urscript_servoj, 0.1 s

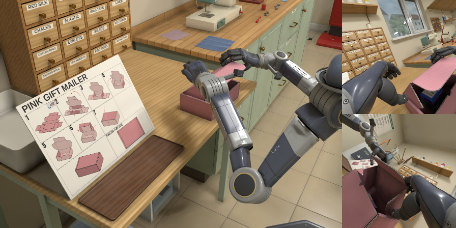R joints 51 19 -30 91 100 -66 -90, 546 -189 925, 69 54 -48, 18 51 84, 61, tips 15 8 125, 21 85 125, 4 84 125, -12 85 122, -27 87 109. L joints 45 44 -64 104 56 -41 7, 558 30 971, 35 -58 -73, -71 35 -62, 59, tips 15 -10 125, 21 -84 125, 4 -84 125, -13 -85 121, -28 -87 109. Torso joints 497. Base. Camera 25 1050 1554, 45 -71 -54, -84 -54 0
servoj([0.8879, 0.3302, -0.5273, 1.5811, 1.7540, -1.1547, -1.5622]) # right
rq_move(92) # right
set_thumb([0.015, 0.008, 0.125]) # right
set_index([0.021, 0.085, 0.125]) # right
set_middle([0.004, 0.084, 0.125]) # right
set_ring([-0.012, 0.085, 0.122]) # right
set_little([-0.027, 0.087, 0.109]) # right
servoj([0.7767, 0.7752, -1.1157, 1.8104, 0.9790, -0.7118, 0.1271]) # left
rq_move(98) # left
set_thumb([0.015, -0.010, 0.125]) # left
set_index([0.021, -0.084, 0.125]) # left
set_middle([0.004, -0.084, 0.125]) # left
set_ring([-0.013, -0.085, 0.121]) # left
set_little([-0.028, -0.087, 0.109]) # left
set_torso([0.497])
set_base([0.000, 0.000, 0.0000])

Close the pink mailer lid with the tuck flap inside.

servoj([0.8877, 0.3307, -0.5258, 1.5759, 1.7586, -1.1574, -1.5682]) # right
rq_move(100) # right
set_thumb([0.015, 0.009, 0.125]) # right
set_index([0.021, 0.081, 0.126]) # right
servoj([0.7031, 0.8560, -1.0417, 1.8310, 0.8904, -0.8950, 0.3814]) # left
rq_move(97) # left
set_index([0.021, -0.085, 0.126]) # left
set_middle([0.004, -0.085, 0.125]) # left
set_little([-0.027, -0.087, 0.109]) # left
set_base([0.000, 0.000, -0.0002])
